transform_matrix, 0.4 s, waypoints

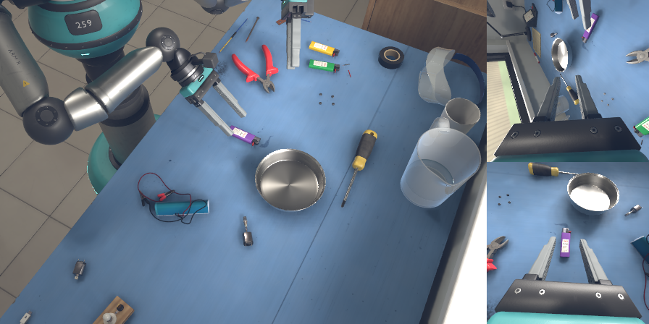R 263 257 54, 52 50 -69, 69 -72 0, 48. L 216 405 151, 78 -24 -58, -59 4 -81, 30. Camera 844 114 885, -49 14 -86, 28 96 -1
right matrix: 0.496 0.694 0.521 0.263 0.478 -0.720 0.504 0.257 0.725 -0.001 -0.689 0.054; gripper: 0.048
left matrix: -0.217 -0.591 0.777 0.216 -0.970 0.044 -0.237 0.405 0.106 -0.806 -0.583 0.151; gripper: 0.030

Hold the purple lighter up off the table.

right matrix: 0.488 0.707 0.512 0.267 0.486 -0.707 0.513 0.266 0.725 -0.001 -0.689 0.017
